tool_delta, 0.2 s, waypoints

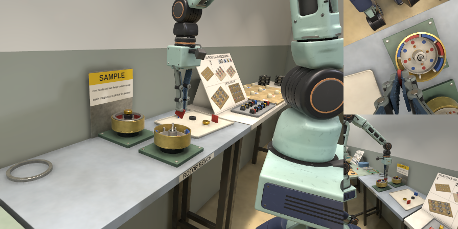R 41 213 808, 0 100 0, -69 0 -72, 6. Base. Camera 358, 1 29 96, 100 -4 0

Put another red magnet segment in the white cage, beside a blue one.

R479442491500513498494 B500500500
